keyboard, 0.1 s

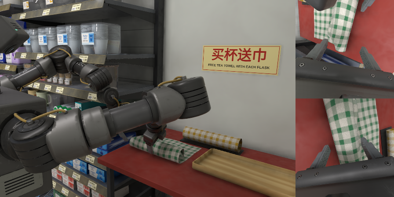R 42 410 982, 8 82 56, 55 -51 67, 80. L -70 366 1018, 45 84 28, -54 51 -66, 84. Base. Camera 466, 0 20 98, 100 -1 0

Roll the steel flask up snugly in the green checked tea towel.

R> f5 w4 x4
